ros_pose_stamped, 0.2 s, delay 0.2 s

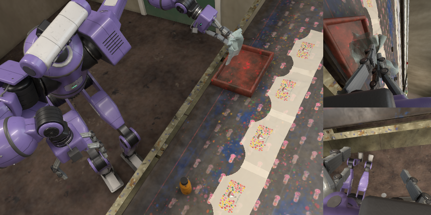R 481 -154 221, 0 0 -100, 0 -100 0, 128. L 361 649 170, 82 28 -50, 47 17 86, 0. Camera 1105 -122 1086, -56 27 -78, 61 78 -17
right_pose: {position: {x: 0.4814, y: -0.1543, z: 0.2209}, orientation: {x: -1.000, y: 0.000, z: 0.000, w: 0.000}}
right_gripper: {position: 0.1279}
left_pose: {position: {x: 0.3606, y: 0.6492, z: 0.1696}, orientation: {x: 0.501, y: 0.708, z: 0.404, w: 0.291}}
left_gripper: {position: 0.0000}

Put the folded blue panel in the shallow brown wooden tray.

right_pose: {position: {x: 0.4813, y: -0.1541, z: 0.2209}, orientation: {x: -1.000, y: 0.000, z: 0.000, w: 0.000}}
left_pose: {position: {x: 0.3565, y: 0.6465, z: 0.1491}, orientation: {x: 0.491, y: 0.724, z: 0.400, w: 0.275}}
left_gripper: {position: 0.0017}
